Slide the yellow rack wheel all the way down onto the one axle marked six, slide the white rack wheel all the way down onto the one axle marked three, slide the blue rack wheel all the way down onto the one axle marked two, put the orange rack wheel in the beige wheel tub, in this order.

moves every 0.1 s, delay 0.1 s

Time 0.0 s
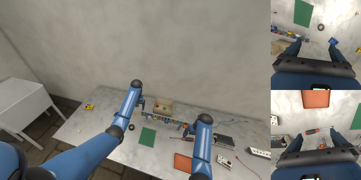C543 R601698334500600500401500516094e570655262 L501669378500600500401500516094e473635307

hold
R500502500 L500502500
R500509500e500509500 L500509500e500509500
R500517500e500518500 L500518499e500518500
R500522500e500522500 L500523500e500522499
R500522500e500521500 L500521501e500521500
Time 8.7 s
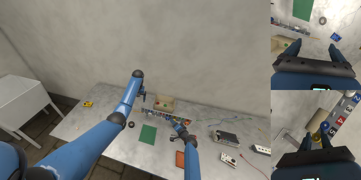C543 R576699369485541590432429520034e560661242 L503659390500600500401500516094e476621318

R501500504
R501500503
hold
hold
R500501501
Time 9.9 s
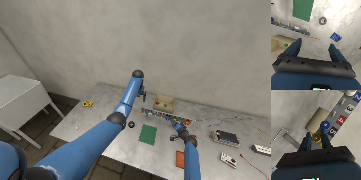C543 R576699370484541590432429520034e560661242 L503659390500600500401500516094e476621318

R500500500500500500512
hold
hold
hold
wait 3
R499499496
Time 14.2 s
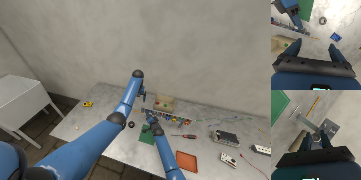C543 R528698384484540590432429520034e551658254 L503659390500600500401500516094e476621318

R498499493
R496500486
R497499479
R501499475
R516499479
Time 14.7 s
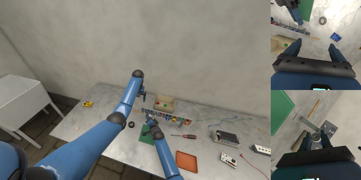C543 R528698375485541590432429520034e553660245 L503659390500600500401500516094e476621318

R529500486
R526501497
R517501506
R508500508
R503500506
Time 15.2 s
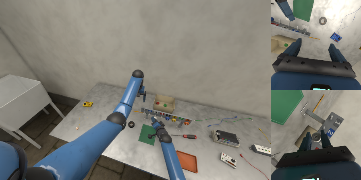C543 R538699374484540590432429520034e554661243 L503659390500600500401500516094e476621318

hold
hold
hold
hold
hold
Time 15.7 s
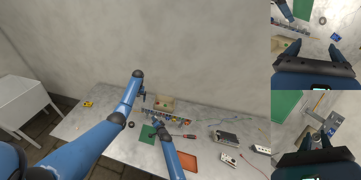C543 R539698375484540590432429520034e554661244 L503659390500600500401500516094e476621318

R500500501
R500499502
R501499503
R502500504
R502500505
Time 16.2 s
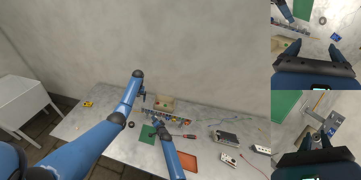C543 R539699376484540590432429520034e555661245 L503659390500600500401500516094e476621318

R502499505
R502499506
R501500505
R501500505
R501500505
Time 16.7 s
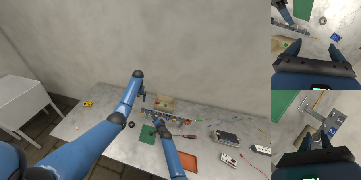C543 R540698379484540590432429520034e554660248 L503659390500600500401500516094e476621318

R502500505
R501500504
R501499503
hold
hold
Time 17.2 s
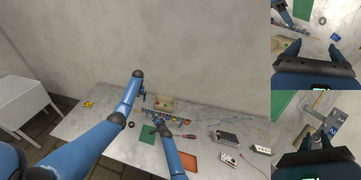C543 R541699381484541590432429520034e555660250 L503659390500600500401500516094e476621318

hold
R500500501500500500500
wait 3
R500500500
hold
hold
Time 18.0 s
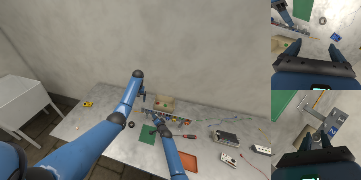C543 R541698380484541590432429520034e555660249 L503659390500600500401500516094e476621318

hold
R500500500500500500512
hold
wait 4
R500499499
R498499493
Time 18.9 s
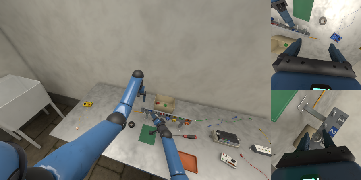C543 R541699380484541590432429520046e554660249 L503659390500600500401500516094e476621318

R497499486
R499500475
R507500469
R524500473
R537499482
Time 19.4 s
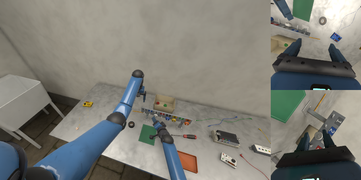C543 R543699369484541590432429520046e556662236 L503659390500600500401500516094e476621318

R540500487
R536500491
R526500497
R516500503
R507500505
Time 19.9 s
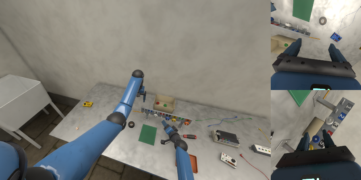C543 R561698364484541590432429520046e556662234 L503659390500600500401500516094e476621318

R503500504
R501499503
hold
hold
R500500500
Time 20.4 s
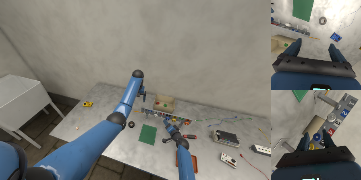C543 R562698366484541590432429520046e557662235 L503659390500600500401500516094e476621318

R501500504
R503500510
R504500512
R504499512
R503500510
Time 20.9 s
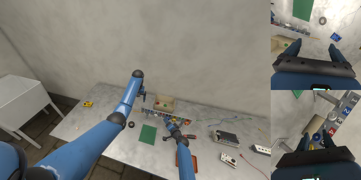C543 R564699371484541590432429520046e558661240 L503659390500600500401500516094e476621318

R503499508
R502499504
R500499502
hold
R500500500
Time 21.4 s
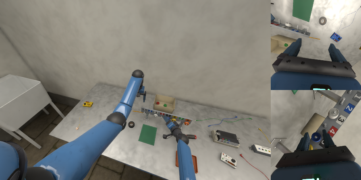C543 R564698373484541590432429520046e558661243 L503659390500600500401500516094e476621318

R500500500500500500460
R500500500500500500460
R500500500500500500460
hold
R500499499501500500465
hold
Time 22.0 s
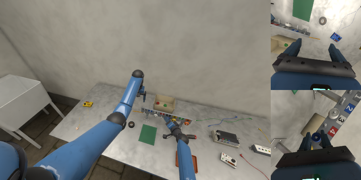C543 R564698373484540590432429520034e558661243 L503659390500600500401500516094e476621318

R500500499
R498500493
R495500486
R490499481
R482499481
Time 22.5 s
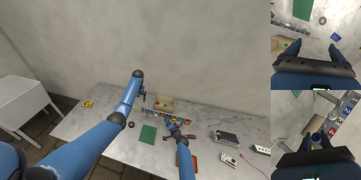C543 R562698368484540590432429520034e557661237 L503659390500600500401500516094e476621318

R468500493
R456500507
R450499515
R449500516
R453500514
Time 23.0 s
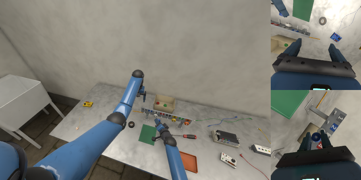C543 R539699371485540590432429520034e555661239 L503659390500600500401500516094e476621318

R461499513
R475499513
R488499513
R497500510
R501500506
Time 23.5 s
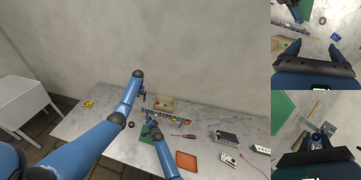C543 R527698378484540590432429519034e552660248 L503659390500600500401500516094e476621318

R501500503
hold
hold
hold
hold
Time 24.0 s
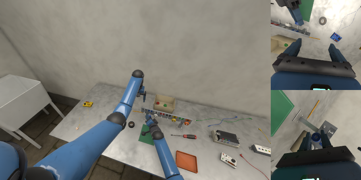C543 R527698379484540590432429520034e552660249 L503659390500600500401500516094e476621318

hold
R501500501
R501500502
R501500503
R502500504
R502500504
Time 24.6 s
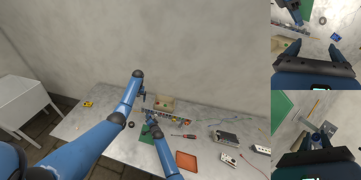C543 R527699380484540590432429520034e552659250 L503659390500600500401500516094e476621318

R501500505
R502499505
R502499505
R502500505
R502500505
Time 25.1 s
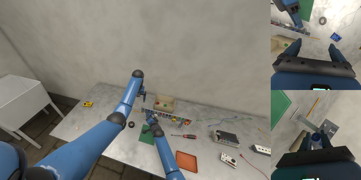C543 R528699383484540590432429520034e552659253 L503659390500600500401500516094e476621318

R501500505
R501499504
R501499502
hold
hold
